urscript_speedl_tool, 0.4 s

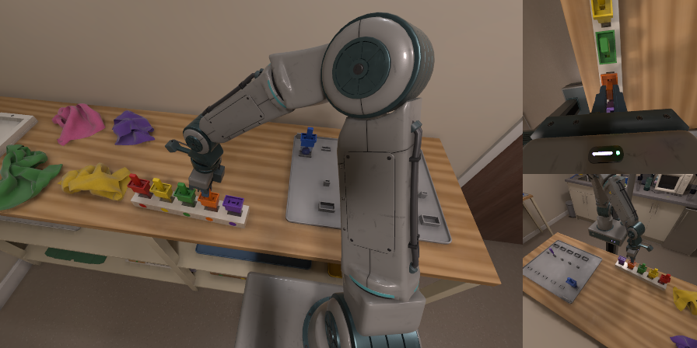R -156 580 389, -16 99 1, 22 2 98, 11. Base. Camera 1573, 0 79 61, 100 0 0

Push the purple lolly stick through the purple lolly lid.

speedl(in_tool([-0.001, -0.001, 0.000, 0.01, -0.01, 0.00]), a=5)
rq_move(181)
set_base([0.000, 0.000, 0.000])
